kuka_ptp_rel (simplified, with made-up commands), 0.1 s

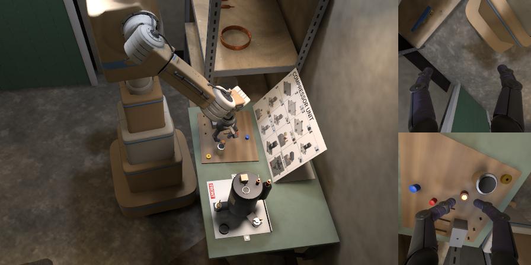R joints 50 32 -97 70 -51 -22 -65, 323 -289 859, -1 -1 -100, -99 -14 1, 35, tips 0 -26 146, 0 25 147. L joints -31 4 8 66 -5 -31 45, 40 356 727, 7 6 -100, -69 -72 -9, 126, tips 0 74 146, 0 -73 147. Torso joints 745. Base. Camera -40 -1059 2181, 17 52 -84, 97 -25 4

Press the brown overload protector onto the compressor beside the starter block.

R: PTP_REL {A1 -0.06, A2 -0.10, A3 -0.04, A4 -0.22, A5 0.11, A6 0.07, A7 -0.10}
R: GRIP(35.0)
